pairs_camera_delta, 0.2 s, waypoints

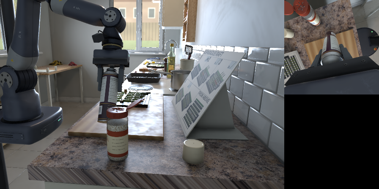R -103 -21 678, -4 99 -9, -99 -3 10, 53. Base. Camera 285, 1 -97 -23

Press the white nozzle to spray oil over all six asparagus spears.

position x=+20 y=-32 z=+24 rotation rx=-11.8 ry=-0.4 rz=+1.0 grip=-8 | base forward=+0 left=+0 turn_left=+0.0
